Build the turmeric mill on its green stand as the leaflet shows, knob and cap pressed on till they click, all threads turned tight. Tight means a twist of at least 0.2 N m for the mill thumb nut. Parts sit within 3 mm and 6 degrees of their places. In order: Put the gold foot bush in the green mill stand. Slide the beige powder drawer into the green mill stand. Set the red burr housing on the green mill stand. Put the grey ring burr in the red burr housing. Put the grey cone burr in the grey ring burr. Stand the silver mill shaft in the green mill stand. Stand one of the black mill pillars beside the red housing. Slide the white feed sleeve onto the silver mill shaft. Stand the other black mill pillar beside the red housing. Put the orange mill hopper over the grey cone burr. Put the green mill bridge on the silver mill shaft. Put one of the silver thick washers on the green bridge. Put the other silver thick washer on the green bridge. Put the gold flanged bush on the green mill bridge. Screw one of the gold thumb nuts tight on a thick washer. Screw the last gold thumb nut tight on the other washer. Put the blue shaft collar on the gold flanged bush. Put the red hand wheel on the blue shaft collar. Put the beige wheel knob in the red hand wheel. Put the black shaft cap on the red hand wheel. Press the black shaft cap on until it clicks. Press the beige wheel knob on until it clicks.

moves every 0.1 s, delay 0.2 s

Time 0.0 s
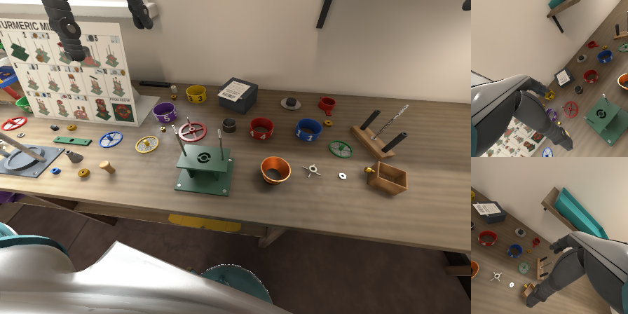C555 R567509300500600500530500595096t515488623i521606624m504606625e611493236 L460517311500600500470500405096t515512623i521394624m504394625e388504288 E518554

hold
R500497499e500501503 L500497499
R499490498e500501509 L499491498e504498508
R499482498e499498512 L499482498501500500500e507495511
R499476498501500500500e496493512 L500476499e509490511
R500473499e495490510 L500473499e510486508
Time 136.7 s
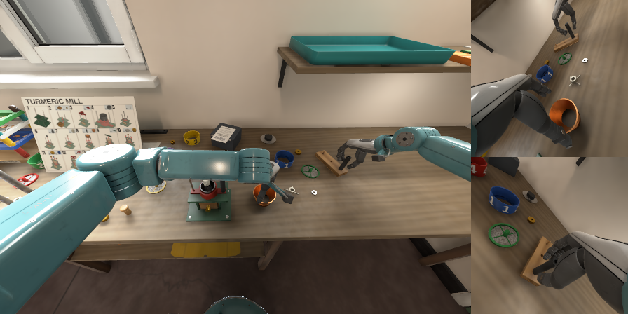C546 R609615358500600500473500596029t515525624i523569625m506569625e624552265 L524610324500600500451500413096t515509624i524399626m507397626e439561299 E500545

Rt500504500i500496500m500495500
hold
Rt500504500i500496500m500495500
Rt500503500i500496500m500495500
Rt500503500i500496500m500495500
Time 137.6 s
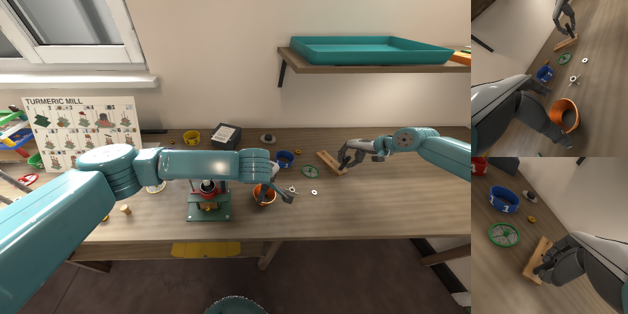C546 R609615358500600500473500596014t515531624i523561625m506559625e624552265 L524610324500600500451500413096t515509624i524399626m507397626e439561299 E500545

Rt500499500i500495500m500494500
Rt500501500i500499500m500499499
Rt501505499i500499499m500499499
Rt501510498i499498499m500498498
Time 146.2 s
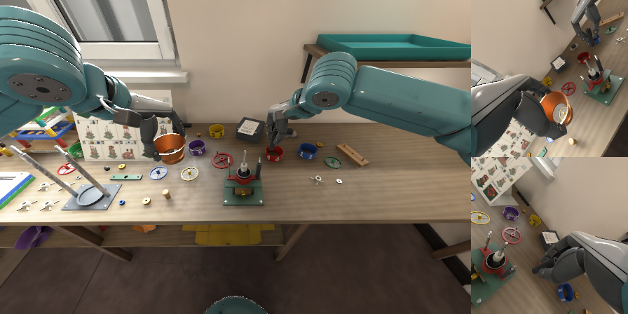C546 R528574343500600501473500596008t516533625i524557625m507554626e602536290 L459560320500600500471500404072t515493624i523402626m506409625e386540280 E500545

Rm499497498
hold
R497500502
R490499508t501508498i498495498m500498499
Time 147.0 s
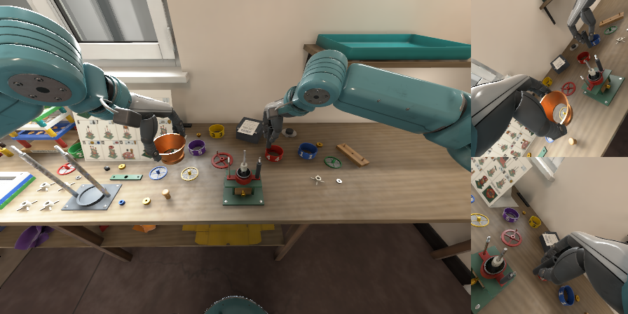C546 R523573347500600500473500596007t516534624i524558626m506554625e594536295 L459560320500600500471500404072t515493624i523402626m506409625e386540280 E500545

R465495512
R467494499
R470495486t501505498i499495498e480492505
R472496474
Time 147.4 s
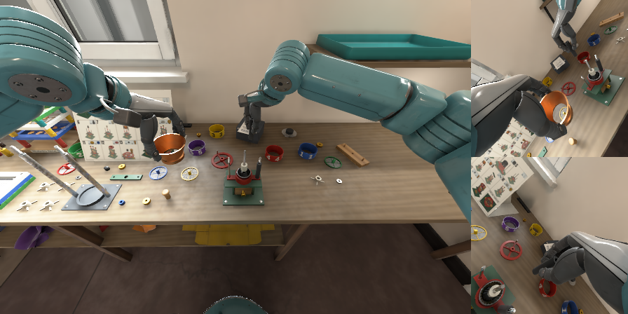C546 R509571354500600500473500596007t516534624i524558626m506554626e580535300 L459560320500600500471500404072t515493624i523402626m506409625e386540280 E500545

R475498467
R479501468
R484505474
R490510483
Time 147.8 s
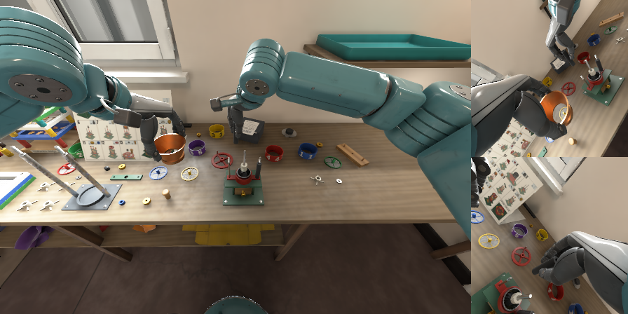C546 R499570345500600501474500596008t516533624i524557625m506554626e575533301 L459560320500600500471500404072t515493624i523402626m506409625e386540280 E500545

R495510490
R498506496
hold
hold
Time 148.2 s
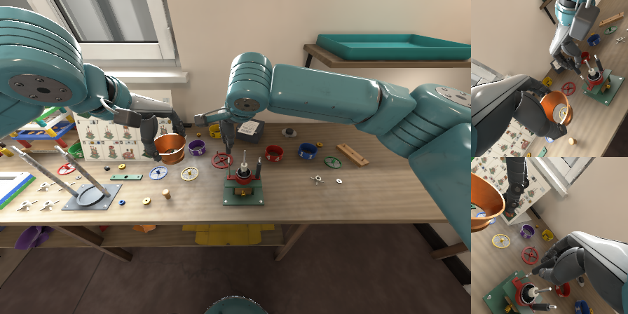C546 R494573337500600501473499596008t516533624i524557625m506554626e573534302 L459560320500600500471500404072t515493624i523402626m506409625e386540280 E500545

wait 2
R500501500
R500503500501500500500
R500504500502500500500
R501504499502500499500
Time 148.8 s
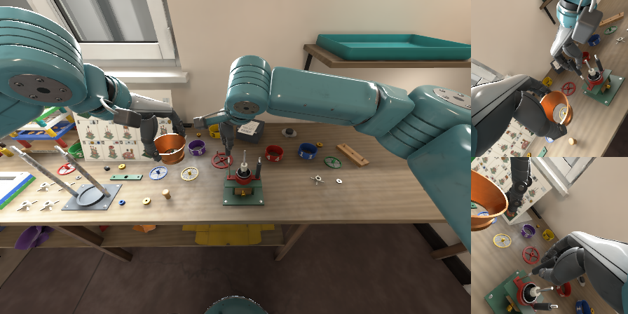C546 R494574337500600501473499596008t516533624i524557625m506554626e573535302 L459560320500600500471500404072t515493624i523402626m506409625e386540280 E500545

R501504499502500499500
R500505499502500499500
R500505500502500500500
R500505500
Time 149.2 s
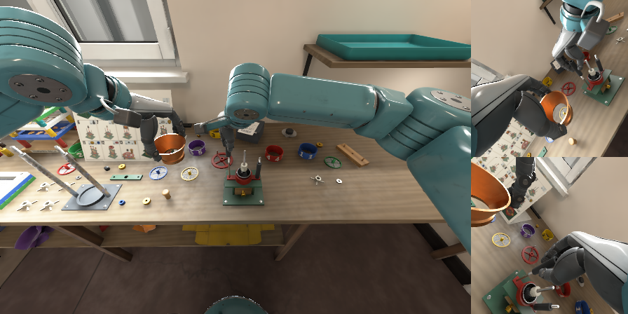C546 R494575337501600503473497596008t516533624i524557625m506554626e573535302 L459560320500600500471500404072t515493624i523402626m506409625e386540280 E500545

R500505500
R500505500
R500505500
R500505500
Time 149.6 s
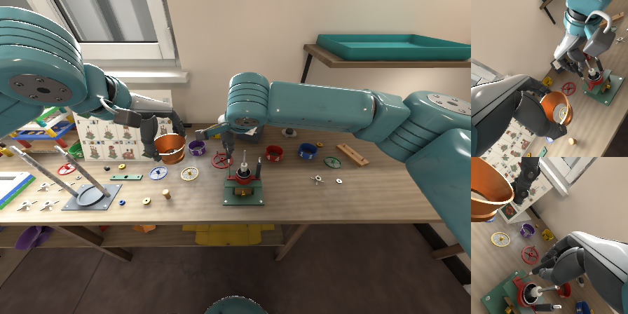C546 R494577337501600505473495596008t516533624i524557625m506554626e573536302 L459560320500600500471500404072t515493624i523402626m506409625e386540280 E500545

R500505500
hold
hold
hold
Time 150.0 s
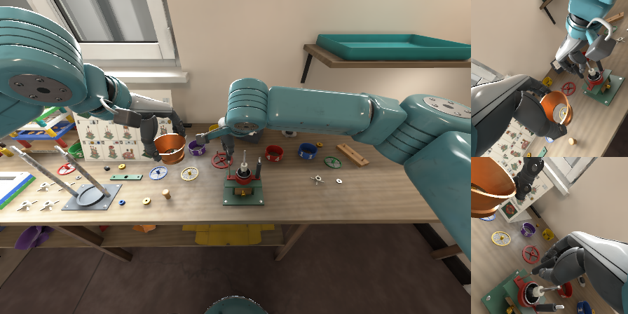C546 R494579337501600505473495596008t516533624i524557625m506554626e573538302 L459560320500600500471500404072t515493624i523402626m506409625e386540280 E500545

R500506499500500499500e500499500
R500513499t500505499
R500520499
R500526500
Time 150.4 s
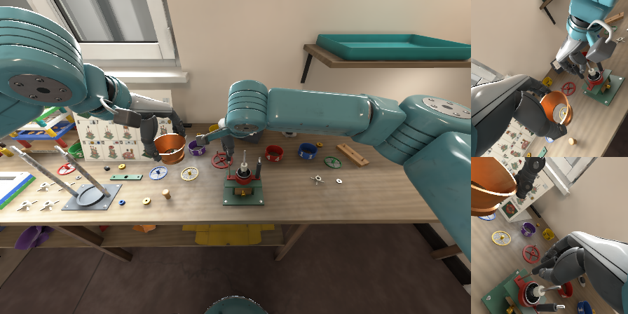C546 R494581337502600505473496596008t516533624i524557625m506554626e573538302 L459560320500600500471500404072t515493624i523402626m506409625e386540280 E500545

R500530500
R500530500
R500527500
R500524500e500510499
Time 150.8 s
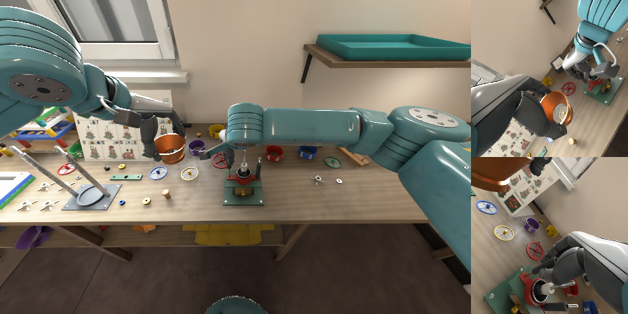C546 R494592337502600505473496596008t515533624i524557625m506554626e573545302 L459560320500600500471500404072t515493624i523402626m506409625e386540280 E500545

R500518500
R500513500t501504499i499497499m500499500
Rt500501500i500499500m500499500
Rt500499500i500501500m500501500
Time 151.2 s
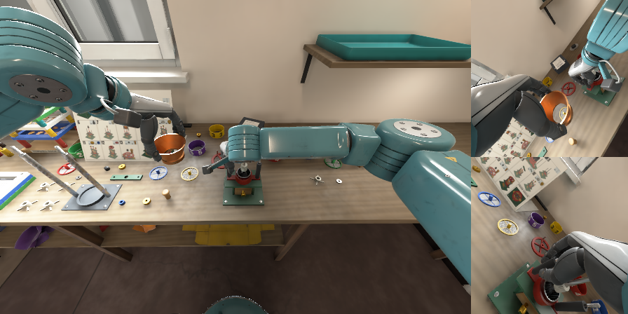C546 R494601337502600505473496596008t515533624i524557625m506554626e573549301 L459560320500600500471500404072t515493624i523402626m506409625e386540280 E500545

R500500500t500499500i500501500
Rt500498500i500502500m500503500
Rt500497500i500503500m500503500
Rt500494500i500506500m500508500
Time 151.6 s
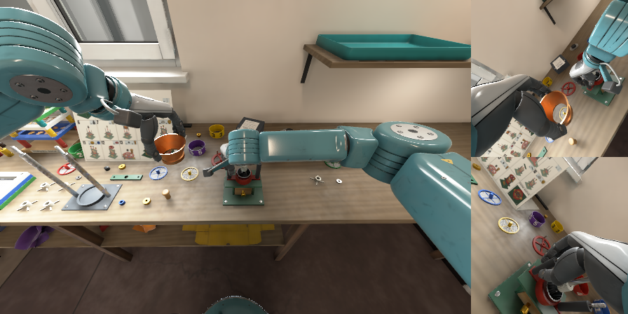C546 R494602337502600505473496596010t515532624i524558626m506555626e573549301 L459560320500600500471500404072t515493624i523402626m506409625e386540280 E500545

Ri500507500m500511500
Rt500498500
hold
hold
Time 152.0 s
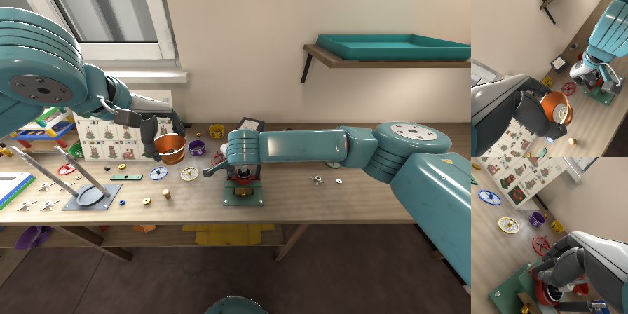C546 R494602337502600505473496596021t515527624i524564626m506562626e573549301 L459560320500600500471500404072t515493624i523402626m506409625e386540280 E500545

hold
Ri499500500
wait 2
R500490500
R500478500
R500467500
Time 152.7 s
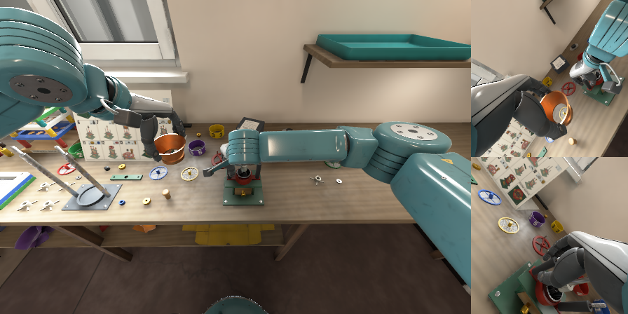C546 R494602337502600505473496596025t515527624i524567626m506567626e573549301 L459560320500600500471500404072t515493624i523402626m506409625e386540280 E500545

R500463499
R500464500e500478501
R500469498
R501477491500499501500
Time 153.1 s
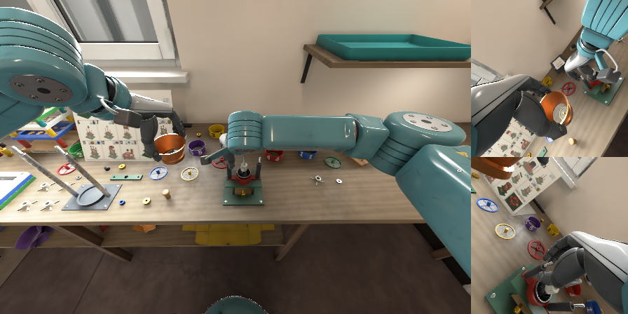C546 R494590337502600505473496596025t515527624i523567626m506567626e573543302 L459560320500600500471500404072t515493624i523402626m506409625e386540280 E500545

R503483481499498502500
R508485472499498504500
R514486467498498504500 L502500500
R522492467498497505500 L509500503
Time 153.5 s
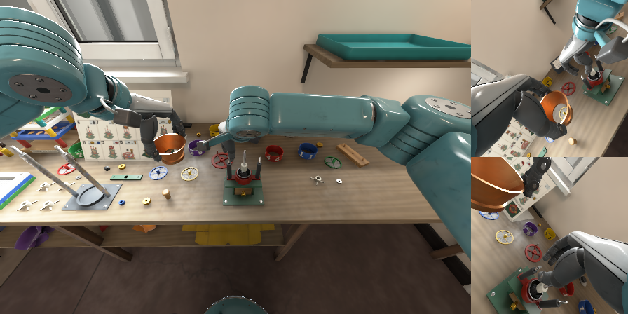C546 R494580333500600505472495596025t515527624i523567626m506567626e575537301 L459560320500600500471500404072t515493624i523402626m506409625e386540280 E500545

R530499470497497505500e539501486 L517500506
R539508476497497505500 L527500510500499500500
R545514482497496505500 L535500512
R549521487497496506500 L543502514500499500500
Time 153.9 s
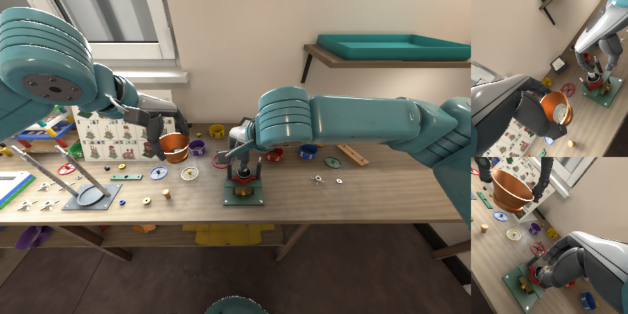C546 R505577318492600502468496595025t515527624i523567626m506567626e593538295 L464561321500600500471500404072t515493624i523402626m506409625e391540285 E500545

R551524491497496506500 L547502516500499500500
R550525493496496506500 L549502517
R546523495497496505500 L549502516501499500500
R540520496497497504500 L545503515501498500500
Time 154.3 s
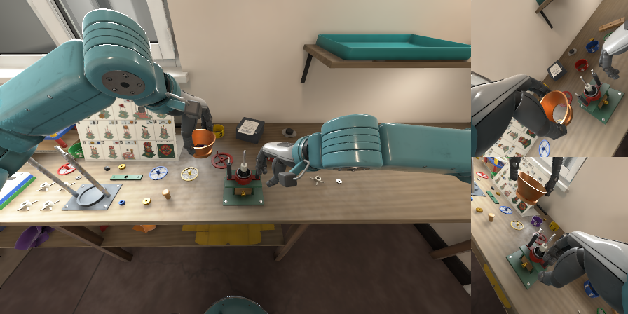C546 R522584313485599498464496593025t515527624i523567626m506567626e611545282 L479561327500600499472499404072t515493624i523402626m506409625e404539294 E500545

R533517497498498503500 L540505514
R525512498498499503500 L533507512e530498507
R517509498499499502500 L527510509e521500504
R509505499 L517515506501499499500
